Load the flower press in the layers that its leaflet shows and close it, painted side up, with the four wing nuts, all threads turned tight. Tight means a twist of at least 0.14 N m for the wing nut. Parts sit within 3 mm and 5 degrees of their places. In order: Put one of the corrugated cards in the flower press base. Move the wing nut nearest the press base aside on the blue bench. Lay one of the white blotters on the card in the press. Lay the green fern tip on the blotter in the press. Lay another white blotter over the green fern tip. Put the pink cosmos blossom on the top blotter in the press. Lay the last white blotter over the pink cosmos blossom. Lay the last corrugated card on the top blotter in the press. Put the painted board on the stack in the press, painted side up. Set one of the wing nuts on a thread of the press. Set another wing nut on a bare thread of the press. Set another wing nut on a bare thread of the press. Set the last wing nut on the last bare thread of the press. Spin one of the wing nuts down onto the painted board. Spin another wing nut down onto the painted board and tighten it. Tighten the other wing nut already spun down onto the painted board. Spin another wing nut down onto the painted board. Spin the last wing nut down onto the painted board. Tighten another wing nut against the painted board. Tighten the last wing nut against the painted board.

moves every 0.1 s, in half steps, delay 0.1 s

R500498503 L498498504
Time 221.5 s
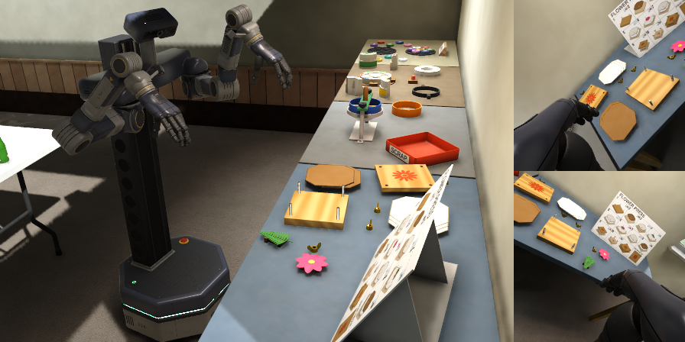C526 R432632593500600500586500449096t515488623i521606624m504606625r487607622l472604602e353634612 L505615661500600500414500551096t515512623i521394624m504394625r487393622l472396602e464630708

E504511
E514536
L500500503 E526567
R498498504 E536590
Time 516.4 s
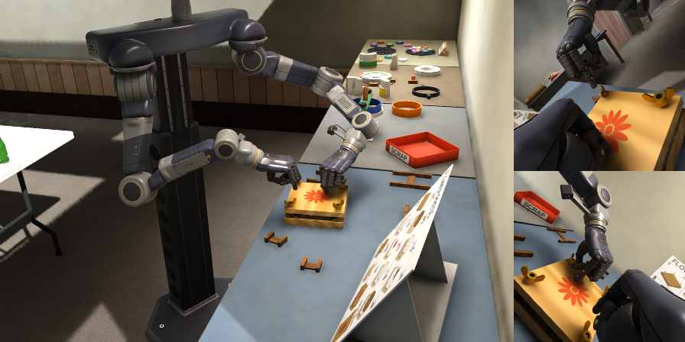C526 R517669582535594502594465503000t521544580i516555627m506544575r490540566l478539560e407666579 L544682593481597484572525565000t521456580i519460621m506456574r490460567l478461560e556625688

R464424543
R457440560499500502500e513494488
R458454572e518496494
R479474577e529498496 L503520505
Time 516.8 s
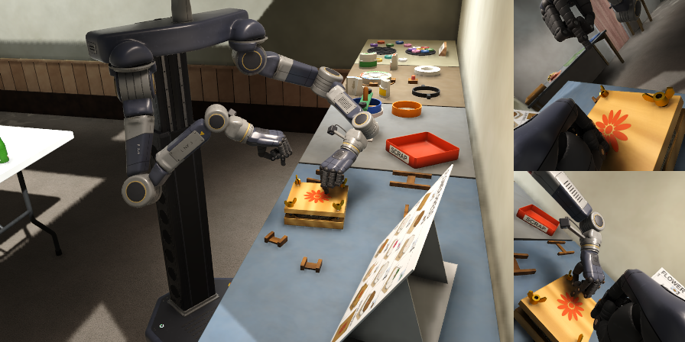C526 R510653590535594501594465503000t521544580i517548625m506544575r490540566l478539560e411664573 L545682593481597484572525565000t521456580i519459621m506456574r490460567l478461560e556625688

R520502575
R551528567
R564548554
R554564538
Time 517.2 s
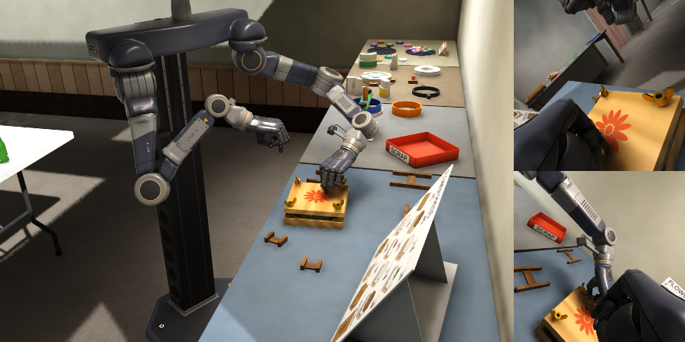C526 R512652606534594501594466503000t521544580i517548625m506544575r490540566l478539560e419663573 L545682593481597484572525565000t521456580i519460621m506456574r490460567l478461560e556625688

R534576521
R515574510e459520536
R505558504
R502534501
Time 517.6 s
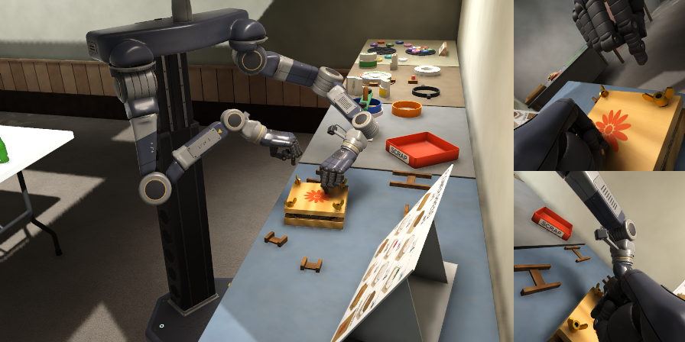C526 R520667611534594501594466504000t521544580i517548625m506544575r490540566l478539560e418665578 L545682593481597484572525565000t521456580i519459621m506456574r490460567l478461560e556625688

R502514501
R500504500
hold
hold
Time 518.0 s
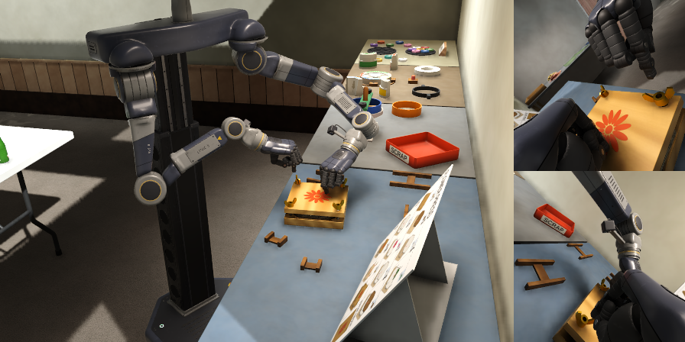C526 R521671611534594501594466504000t521544580i517548625m506544575r490540566l478539560e414667581 L545682593481597484571525565000t521456580i519460621m506456574r490460567l478461560e556625688

hold
hold
R504500501
hold
hold
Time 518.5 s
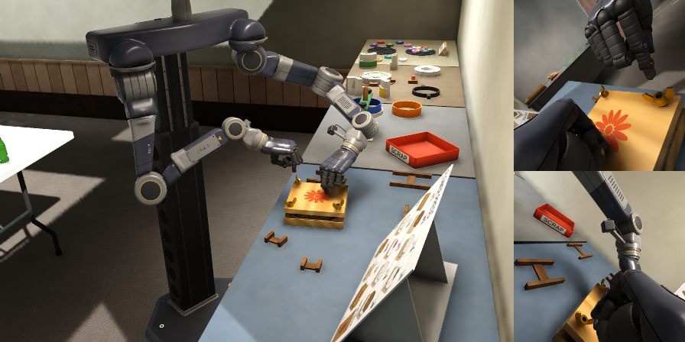C526 R521671611534594501594466504000t521544580i517548625m506544575r490540566l478539560e415667581 L545682593481597484571525565000t521456580i519460621m506456574r490460567l478461560e556625688

hold
R496514507
R492528512500498500500
R494532510
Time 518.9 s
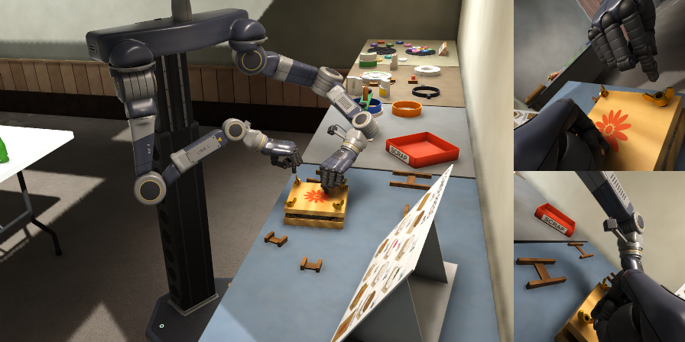C526 R521673612534594501594466504000t521544580i517548625m506544575r490540566l478539560e414667582 L545682593481597484571525565000t521456580i519460621m506456574r490460567l478461560e556625688

R498528506
R504516508
R511506512
R521502515
